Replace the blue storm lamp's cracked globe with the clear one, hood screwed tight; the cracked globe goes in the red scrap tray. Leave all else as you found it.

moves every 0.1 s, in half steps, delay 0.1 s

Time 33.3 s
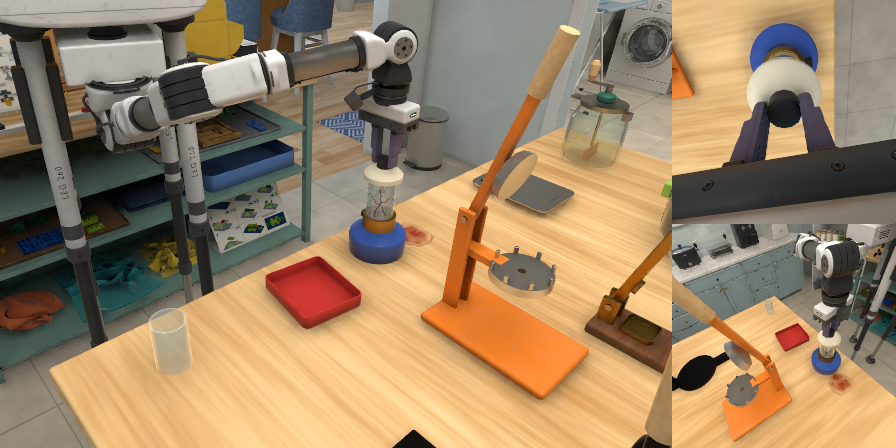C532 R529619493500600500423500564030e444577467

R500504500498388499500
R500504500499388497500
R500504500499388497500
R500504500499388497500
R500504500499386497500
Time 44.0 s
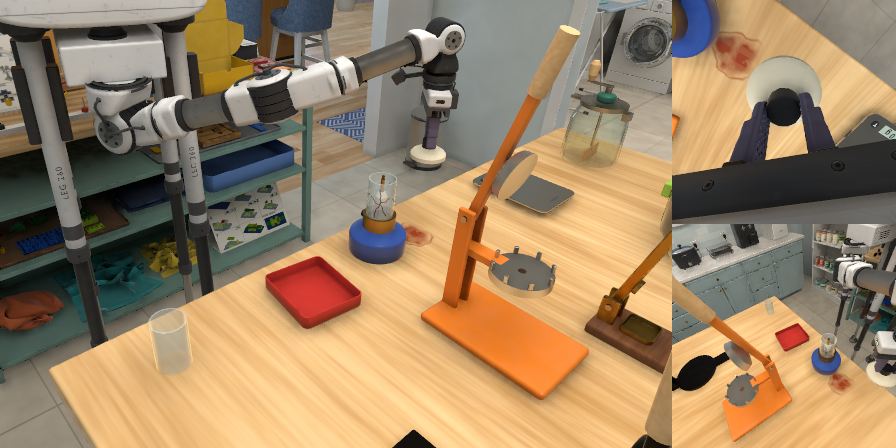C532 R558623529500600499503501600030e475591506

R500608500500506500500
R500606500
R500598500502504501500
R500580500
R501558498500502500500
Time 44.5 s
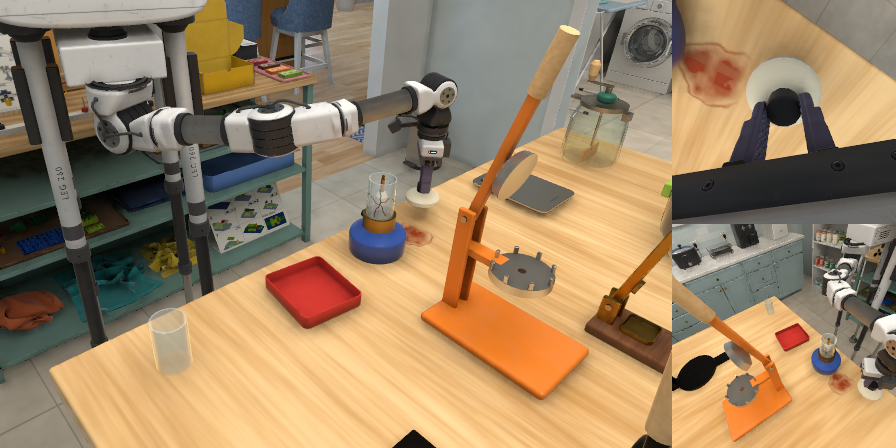C532 R559654530500600500507500600030e475605497

R500536500
R500518500
R500508500
hold
hold
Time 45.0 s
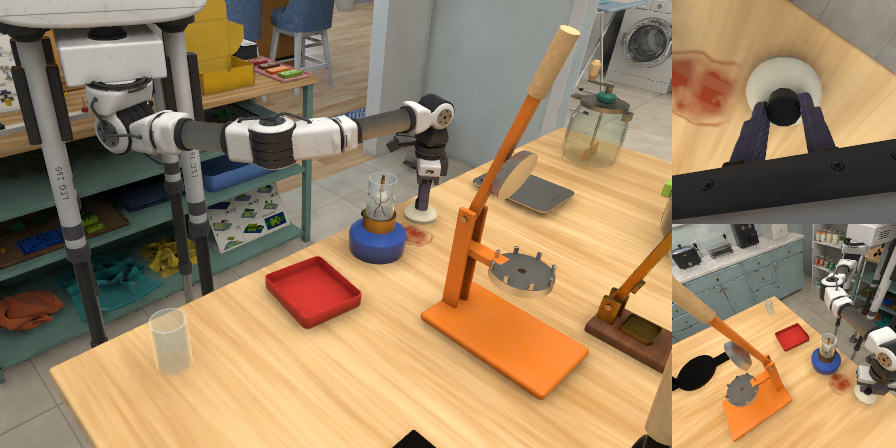C532 R559663529500600500508500600030e475610496

R500502500500500500540
R500502500501500498540
R500502500501500498540
R500502500500500500540
R500500500500502500540
R500498500500500500532
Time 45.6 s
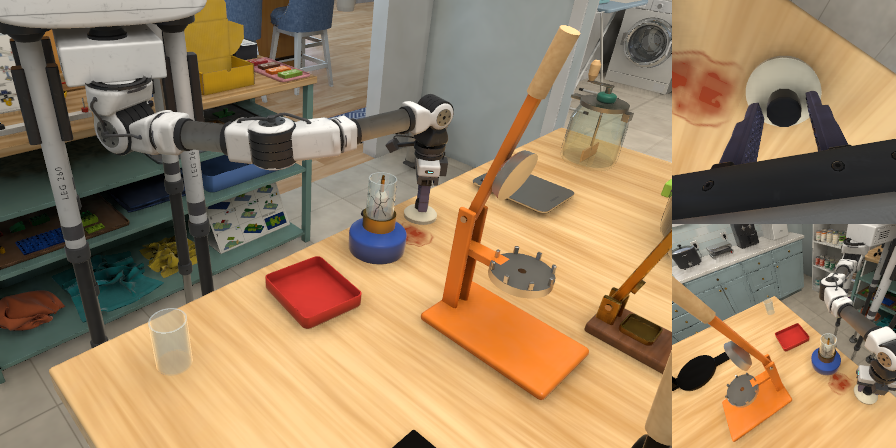C532 R559663529500600500508500600050e475610495

hold
hold
R500492500501502498500
R500476500500502496500
R503448499499504493500
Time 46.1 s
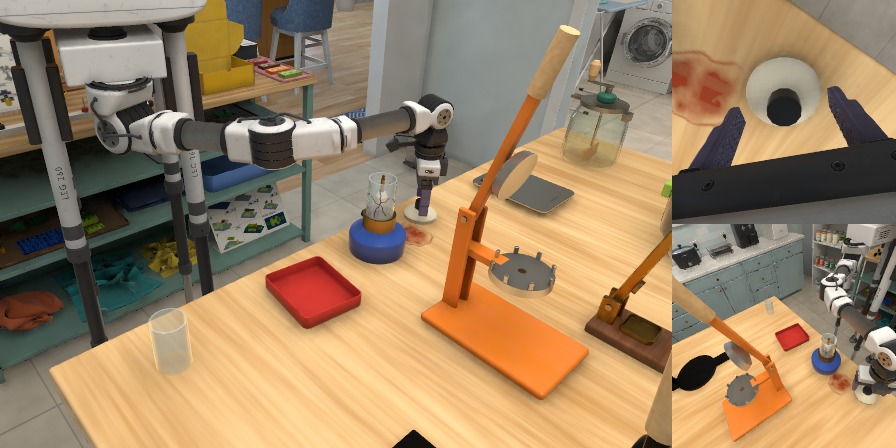C532 R559663529501600500508500600082e475609495

R503422499498506488500
R503400499497508486500
R503390499496508483500
R500388496496508483500
R492392488497508481500
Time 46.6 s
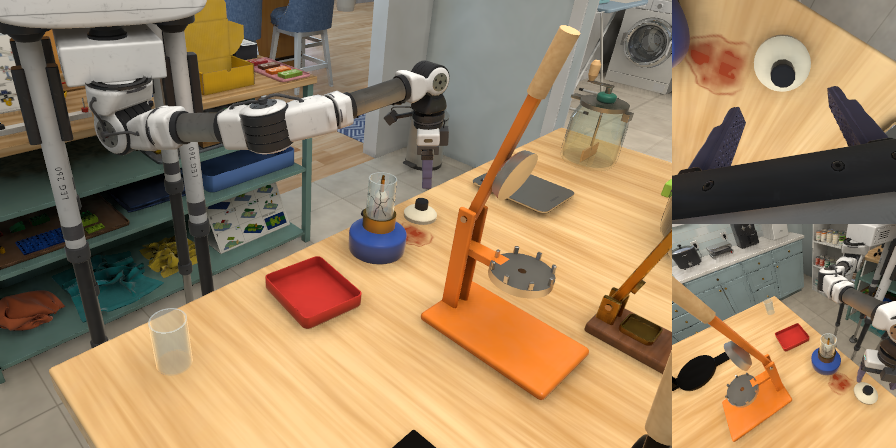C532 R559642529511599497514501599082e472599493

R474410469496508483500
R453442447497508486500
R438474430498506488500
R434494424499504491500
R433502423501504494500
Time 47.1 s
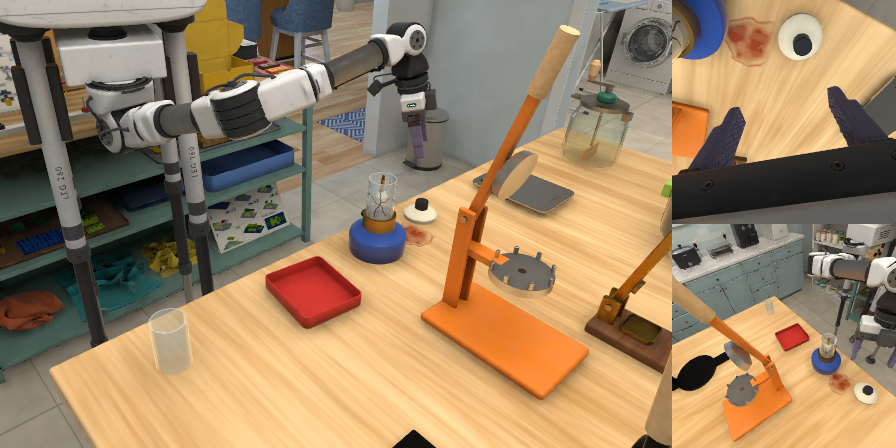C532 R551623519525596493521501598082e461588479

R430506424500504496500
R432504425500504496500
R433504428498504495500
R443504439500504496500
R459504454500502496500
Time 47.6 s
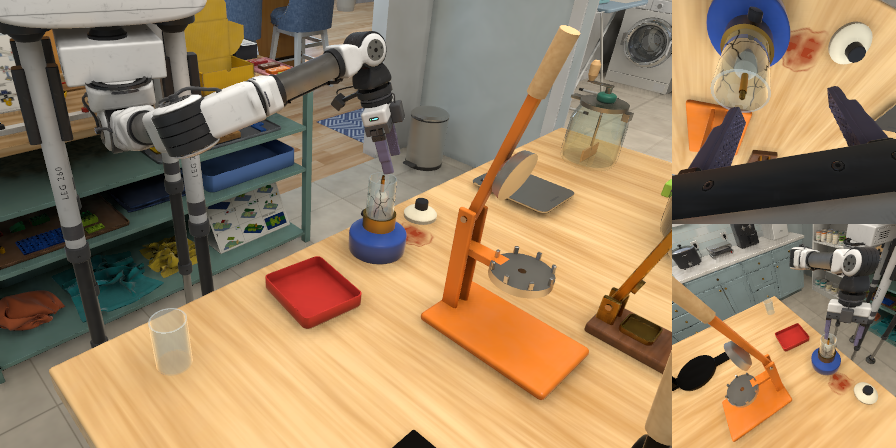C532 R533623500531595492524500597082e441588458

R477502473
R489502489
hold
R500500500
hold
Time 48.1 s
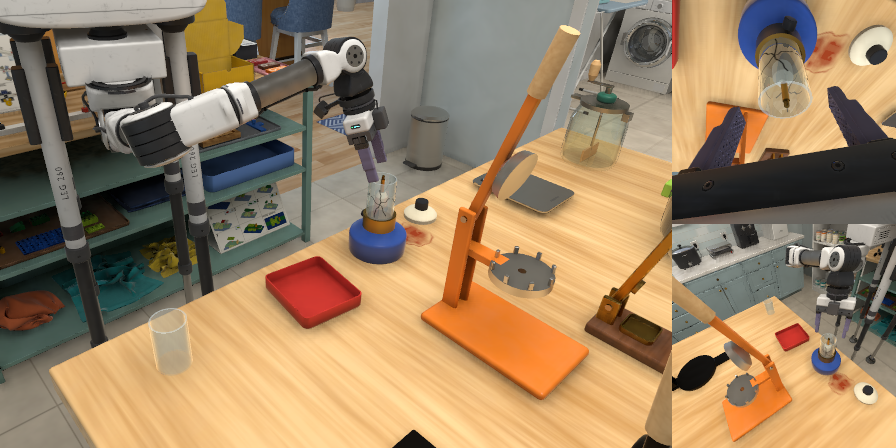C532 R527624493533594492525500597082e433590453

R503506499500500500488
R505516498
R510530498
R514544497
R517550496e512532497
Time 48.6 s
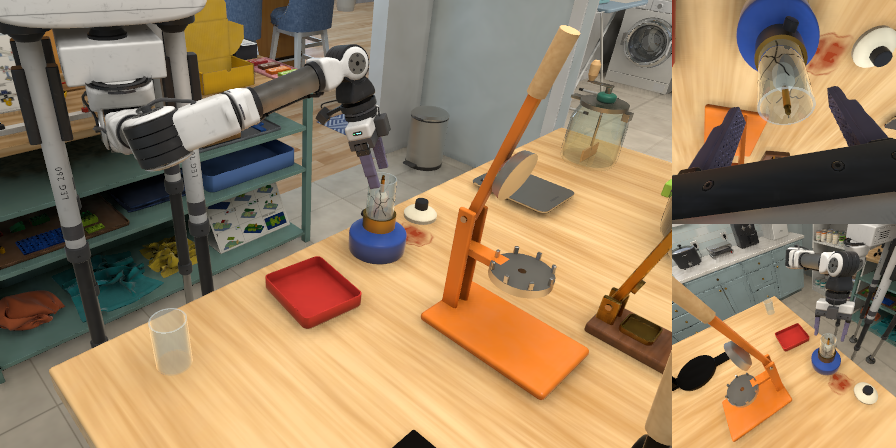C532 R528628493533594492525500597077e433591453

R518552494
R517548496
R512538497
R507522499
R503510499
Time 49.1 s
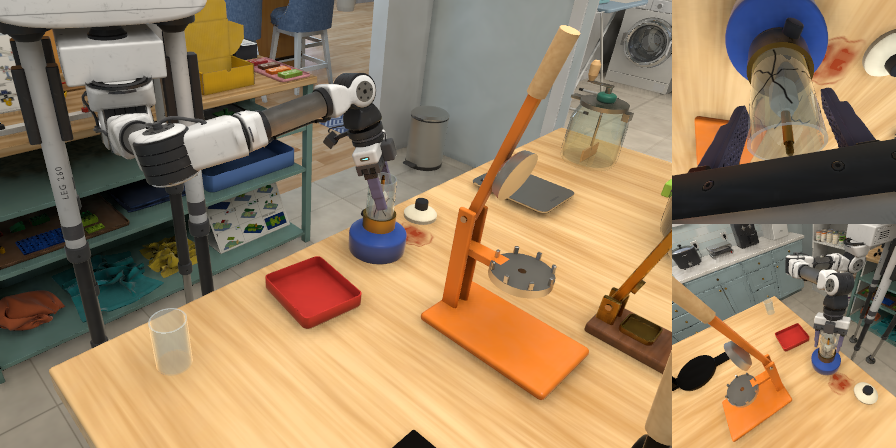C532 R532639492533594492525500597070e436598452

hold
hold
hold
R500498500501502503497
hold
R500500500500500500500
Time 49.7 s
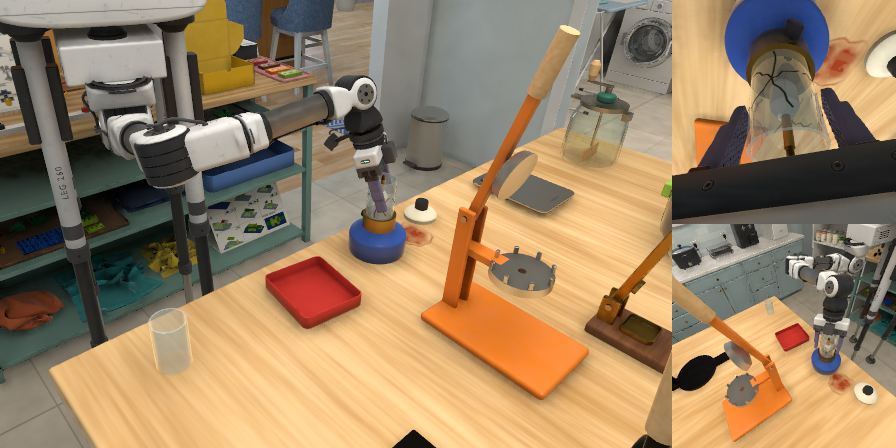C532 R532640492532594492525500597070e436598452

hold
hold
R500500500500500500497
hold
R500500500500500500497
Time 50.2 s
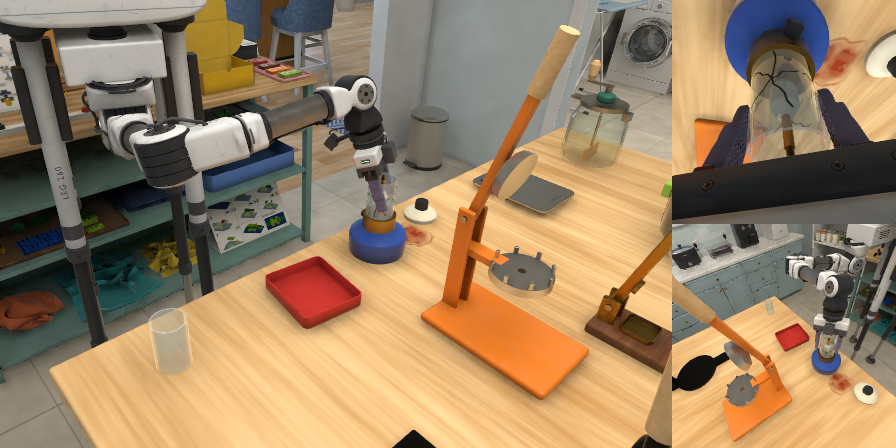C532 R532640492532594492525500597064e436598452

hold
R500500500500500500497
hold
R500500500500500500497
hold
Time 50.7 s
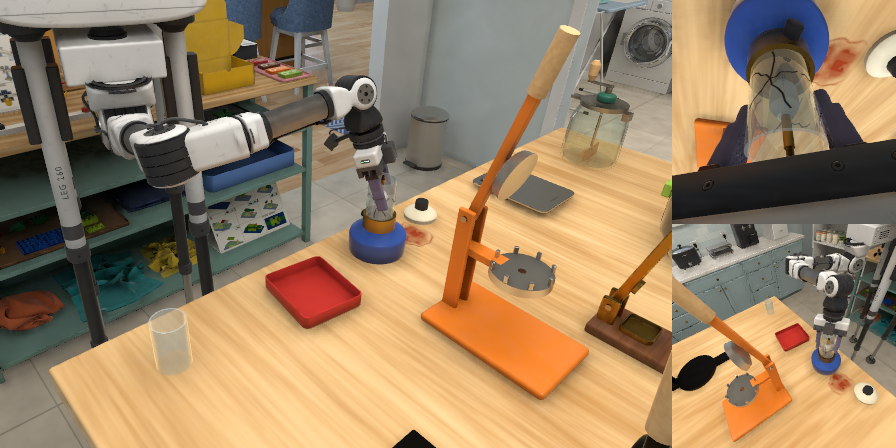C532 R532640492532594492525500597057e436598452

R500500500500500500497
R500490500
R500474500
R500450500
R500426500
R499410502
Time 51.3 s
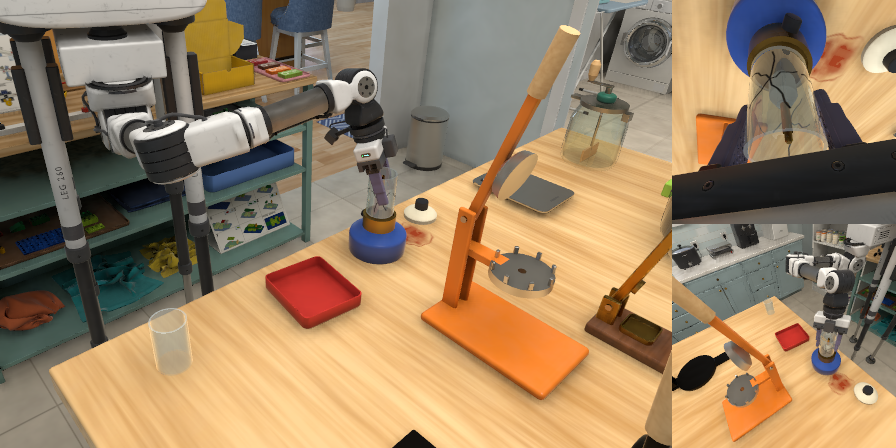C532 R532635492532594492525500597057e436596453

R499406502
R495408496
R486412483500504500500
R469432461500510500500
R448466432500518500500
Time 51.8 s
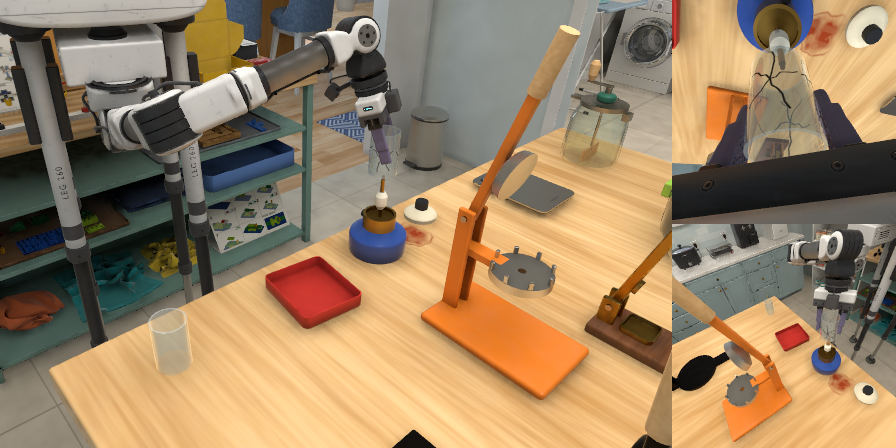C532 R531612491532594491526500596057e436584457

R434492411501522503500
R428504404501524503500
R429506407499524502500e424514463
R431508407500524500500
R432520410500522500500
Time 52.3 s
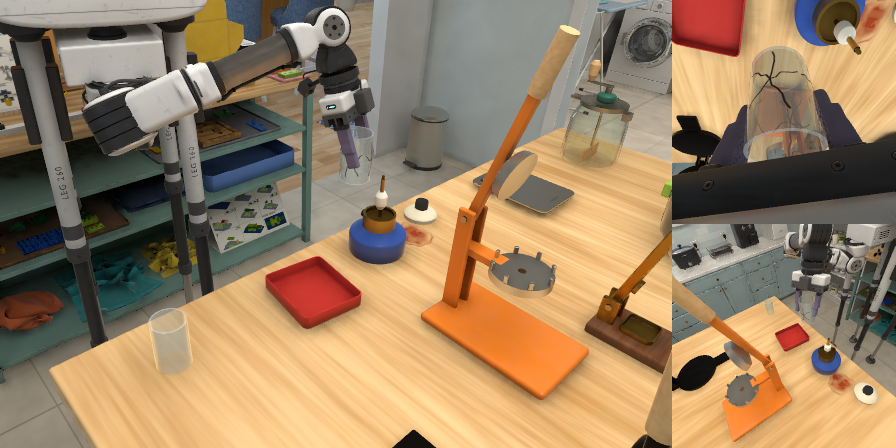C532 R515608469529595486544500590057e418584449

R436538416500522500500
R447562430500518500500
R462582447499514502500
R476596466499508502500
R488600482500504500500
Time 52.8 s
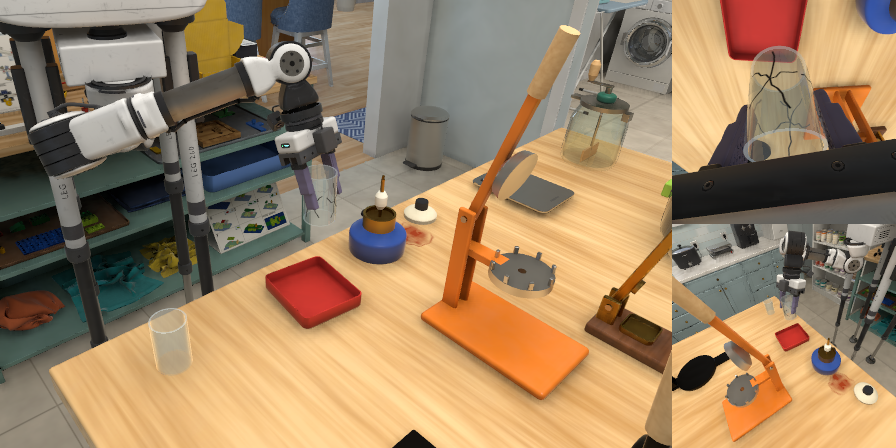C532 R500620450527594481559500581057e400592442

R496600494500502500500
R499598497
R500586500
R500564500e498538495
R500536500
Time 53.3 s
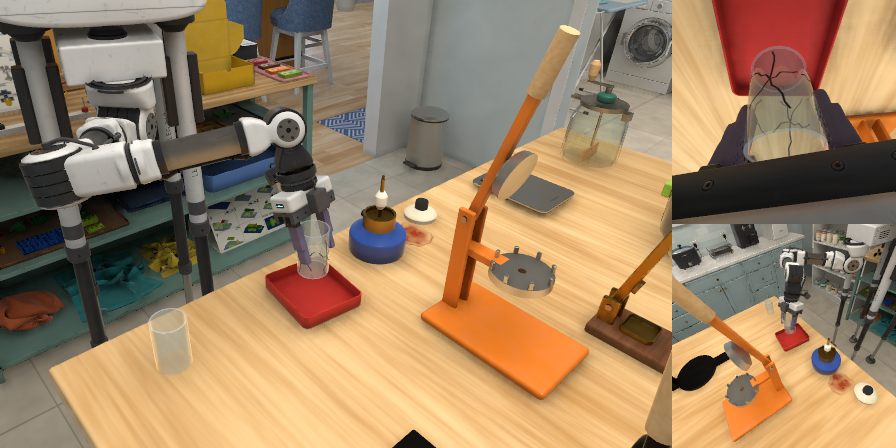C532 R498644448526595480560500580057e396604439

R500514500
hold
hold
R499510502
R499524502
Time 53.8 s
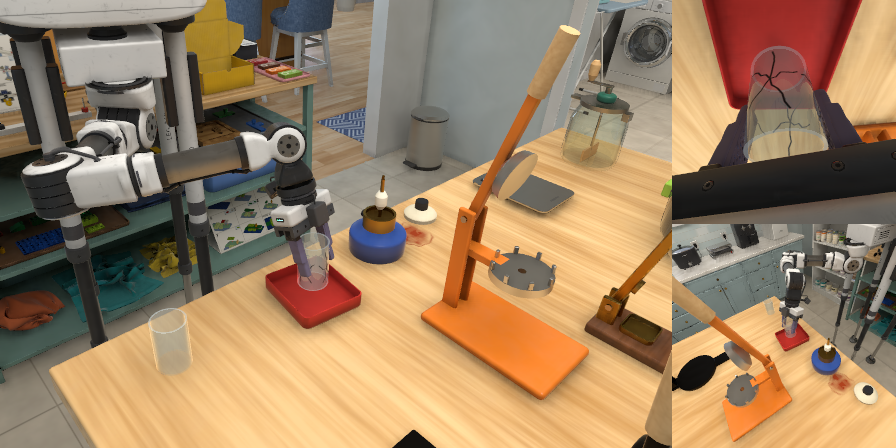C532 R498651448526594480560500580057e396607439

R498536499
R498540499
R500532500
R500520500
R500508500
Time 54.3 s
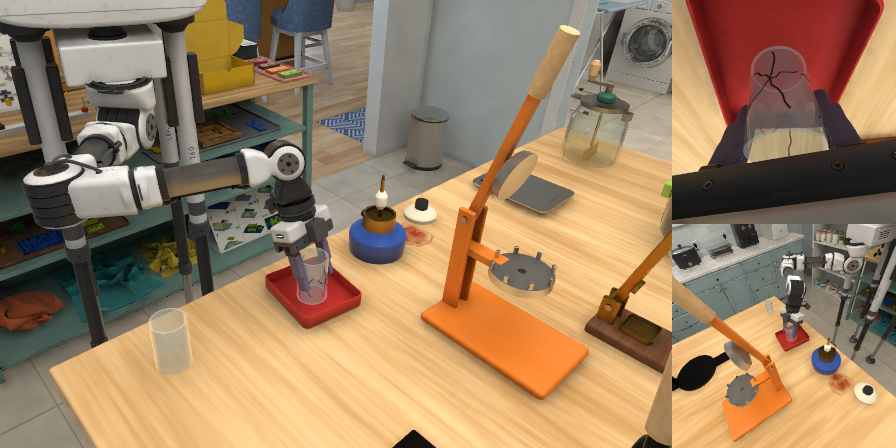C532 R498659448526594480560500580057e395611438

hold
hold
R500502500500500500525
hold
hold
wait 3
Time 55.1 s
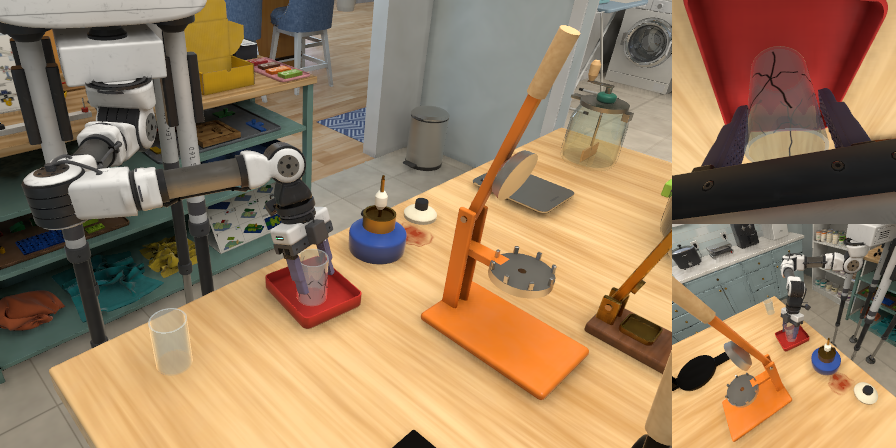C532 R498660448526594480560500580065e395611438

hold
hold
R497492503
R493476506
R487454510
R481432514
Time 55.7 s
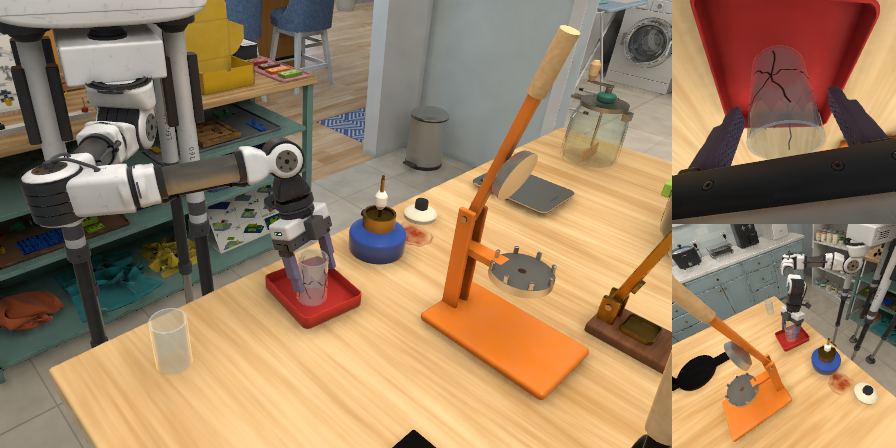C532 R497657449526594480560500580082e395610438

R468420508500502500500
R452424495500508500500e465468505
R436446473502514501500
R425476446502520501500
R417498430501524503500
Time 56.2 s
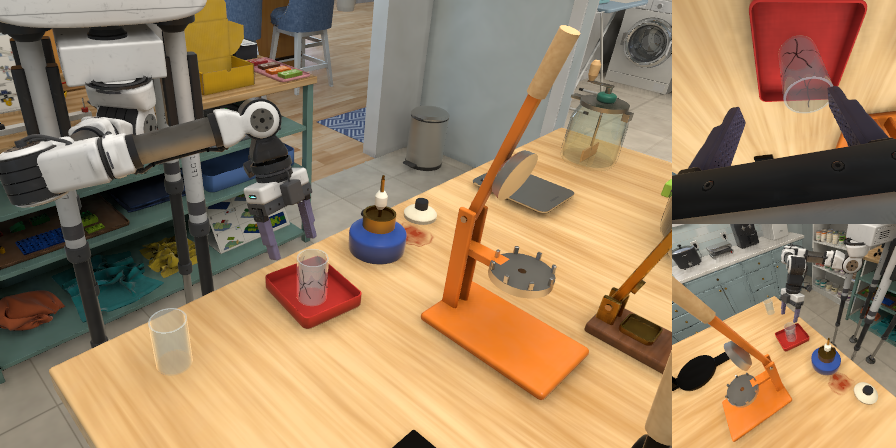C532 R485640446525594479566499575082e387602439

R413508424501526503500
R413508424500526500500
R415506425500526500500
R415506425500526500500e431516519
R416506423499526502500
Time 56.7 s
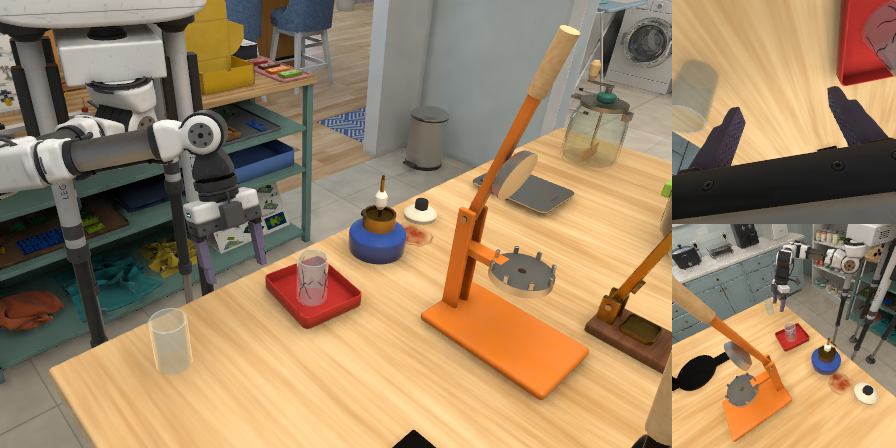C532 R463641427519595474581499558082e365604443

R417506425497526501500
R419506431498524499500
R432504441498520499500
R452504455500516500500
R473502476
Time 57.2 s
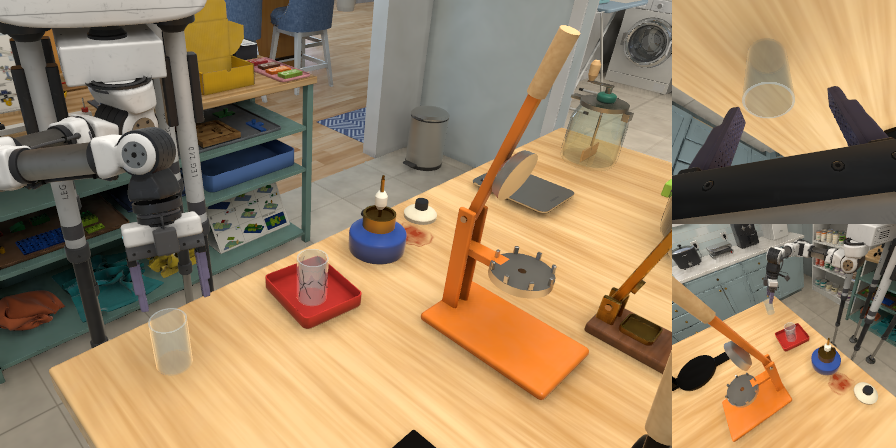C532 R443642410514594470591500541082e350607448

R489500491500504500500
hold
hold
hold
hold
R498512504497500501490
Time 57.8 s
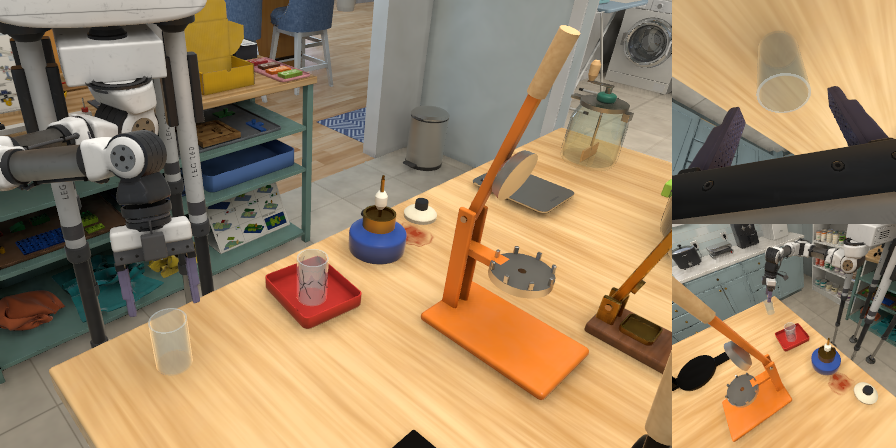C532 R441643408513594470593500538082e348607449

R498526506
R501542498
R505550487
R508556482e509532493
R508556482e509536493
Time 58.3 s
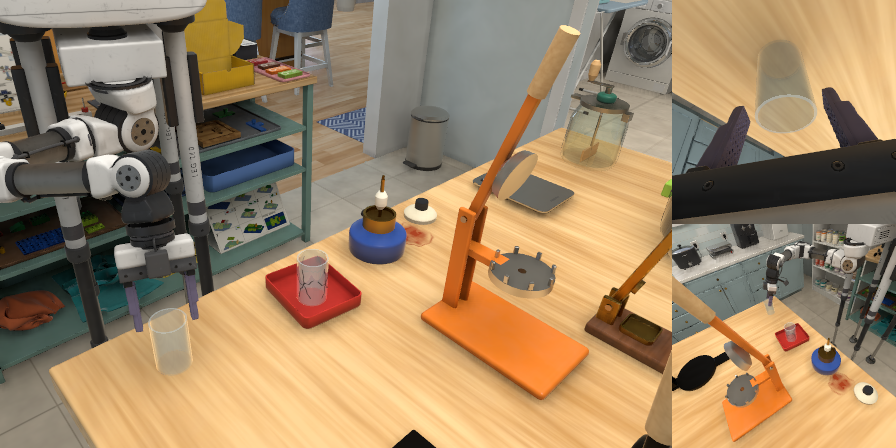C532 R441652407512594469593501538072e348610449

R507546483
R503534488
R502518494
R501506498
hold
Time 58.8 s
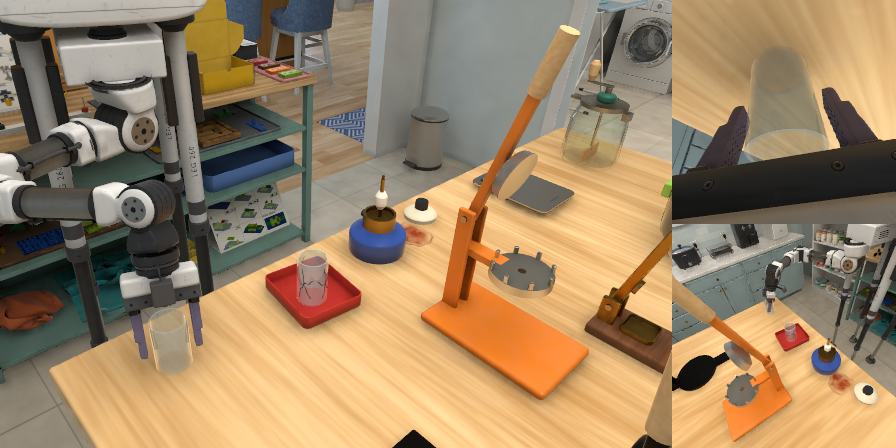C532 R442661404512594469593500538072e349616448

hold
R500500500500500500497
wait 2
R500500500500500500497
R500500500500500500497
R500500500500500500497
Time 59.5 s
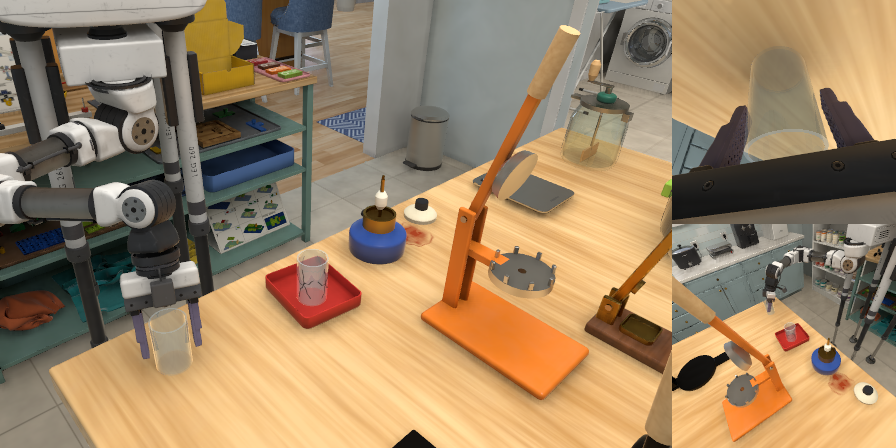C532 R442661404512594469593500538066e349616448

R500500500500500500497
R500500500500500500497
R500500500500500500497
R500500500500500500497
R500500500500500500497
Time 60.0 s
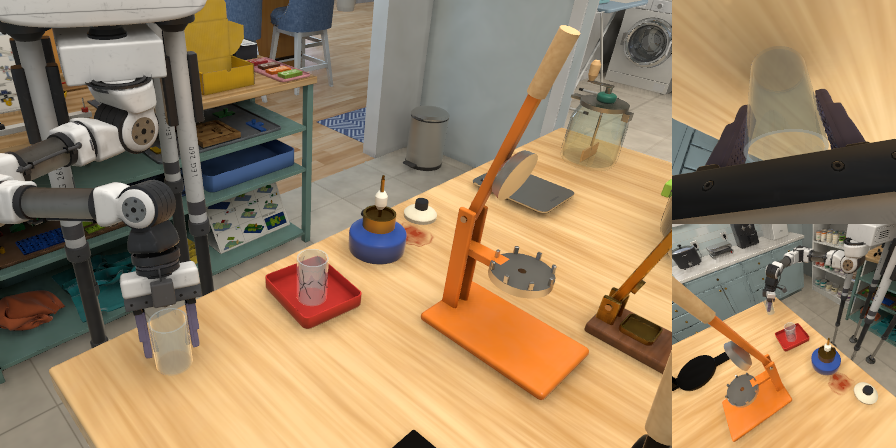C532 R442661404512594469593500538059e349616448

R500500500500500500497
R498500499500500500497
hold
R499490502
R503476503502498501500
R505450504502494501497
